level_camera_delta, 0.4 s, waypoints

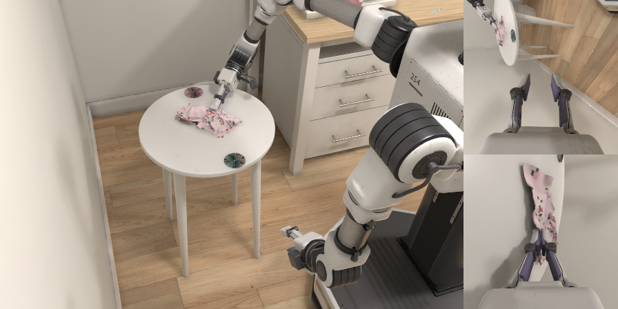R -54 1017 1280, -41 44 -80, -20 -90 -39, 2. L 138 925 668, -30 62 72, 32 78 -54, 40. Camera 1662, 0 70 72, 100 0 0

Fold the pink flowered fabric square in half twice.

R500492499500500500512 L500500500
